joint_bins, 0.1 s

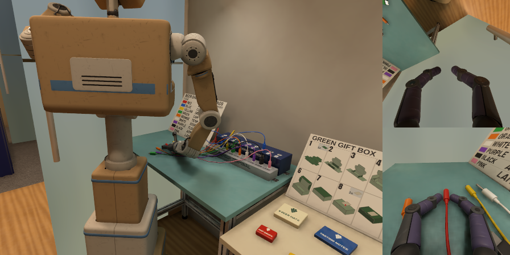R joints 19 21 -96 52 50 5 150, 416 -141 849, 84 47 -28, 49 -87 0, 14, tips 0 -16 146, 0 15 147. L joints 120 17 -115 135 -72 -6 129, 341 200 1130, 33 10 -94, -27 96 1, 20, tips 0 18 146, 0 -18 147. Torso joints 669. Base. Camera -833 -297 1352, 96 2 -29, 3 -100 3

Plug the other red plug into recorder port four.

130 134 126 142 128 122 123 0 128 129 128 128 126 128 128 128 128 128 128 128 128 42 128 128 128 128 128 128 128 128 128 128
